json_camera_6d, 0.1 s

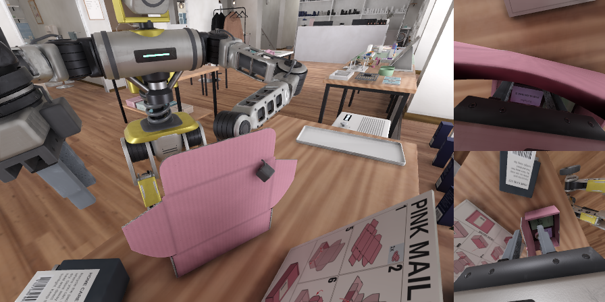R -194 50 282, 20 77 61, -47 -47 75, 33. L 30 140 506, 9 91 41, -88 27 -40, 57. Base. Camera 1231, -3 -85 -52
{"right": {"position": [-0.194, 0.050, 0.282], "rotation": [-0.859, 0.437, -0.266, -0.470, -0.467, 0.749], "gripper": 0.033}, "left": {"position": [0.030, 0.140, 0.506], "rotation": [0.474, 0.322, -0.819, -0.875, 0.271, -0.400], "gripper": 0.057}, "base": [0.000, 0.000, 0.000]}

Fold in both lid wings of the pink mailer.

{"right": {"position": [-0.194, 0.051, 0.282], "rotation": [-0.859, 0.437, -0.266, -0.470, -0.467, 0.749], "gripper": 0.033}, "left": {"position": [0.036, 0.108, 0.497], "rotation": [0.574, 0.323, -0.753, -0.817, 0.291, -0.498], "gripper": 0.057}, "base": [0.000, 0.000, 0.000]}
